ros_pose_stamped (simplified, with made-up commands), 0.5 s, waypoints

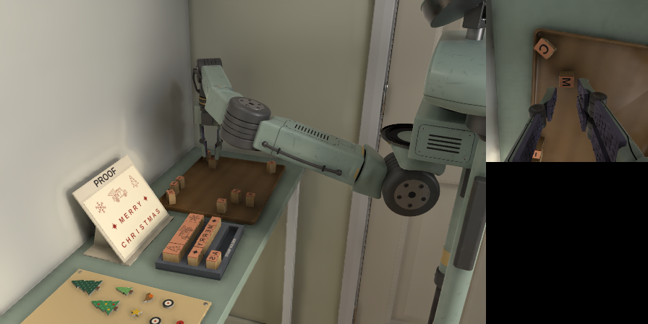R 803 -203 65, 0 0 -100, -97 -26 0, 28. Base. Camera 170 936 633, 38 -82 -42, -91 -42 0
pose: {position: {x: 0.8026, y: -0.2033, z: 0.0652}, orientation: {x: -0.793, y: 0.610, z: 0.001, w: 0.000}}
gripper: {position: 0.0282}
base: {forward: 0.0000, left: 0.0000, turn_left: 0.000}

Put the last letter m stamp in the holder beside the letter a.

pose: {position: {x: 0.8032, y: -0.2019, z: 0.0406}, orientation: {x: -0.794, y: 0.608, z: 0.000, w: 0.001}}
base: {forward: 0.0001, left: 0.0000, turn_left: 0.000}
